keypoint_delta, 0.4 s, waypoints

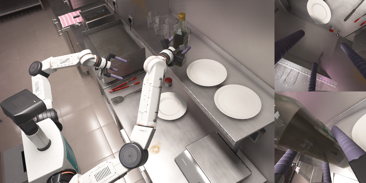R 144 722 945, 55 17 82, 83 1 -56, 87. L -208 991 1082, 75 64 17, -60 53 60, 116. Camera 1406, -8 74 66, 99 10 0

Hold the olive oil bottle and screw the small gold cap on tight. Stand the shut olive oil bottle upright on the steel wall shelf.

R499505500508500494491499505 L499500500
